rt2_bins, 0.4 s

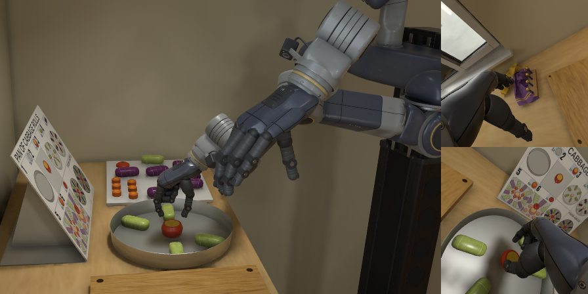R 518 -128 88, 1 0 -100, 93 -37 1, 25, tips 15 19 124, 15 74 125, 6 44 74, -10 41 64, -22 40 56. L 580 380 386, 0 0 -100, -100 0 0, 96, tips 15 12 123, 21 -106 124, 4 -106 125, -13 -107 122, -28 -104 102. Base. Camera 945 1009 675, -41 -85 -32, -91 42 5

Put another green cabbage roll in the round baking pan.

0 109 41 126 128 129 73 188 128 128 128 128 128 128 128 128 129 128 128 129 128 128 129 128 128 128 128 128 128 0 128 128 128 128 128 128 128 128 128 128 128 128 128 128 128 128 128 128
